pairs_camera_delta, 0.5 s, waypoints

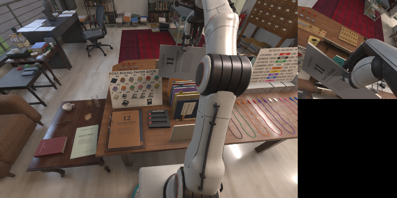R 215 -307 727, -5 80 60, 13 -59 79, 0, tips 22 55 176, 31 77 178, 6 75 177, -17 72 172, -39 74 155. Base. Camera 802, 0 -68 -73

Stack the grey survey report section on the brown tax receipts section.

position x=-85 y=+94 z=-13 rotation rx=-23.4 ry=+7.3 rz=+20.6 grip=+1 thumb thumb_x=+2 thumb_y=+28 thumb_z=-12 index index_x=-2 index_y=-17 index_z=-7 middle middle_x=+0 middle_y=-5 middle_z=-3 ring ring_x=+0 ring_y=-3 ring_z=-1 | base forward=+0 left=+0 turn_left=+0.0
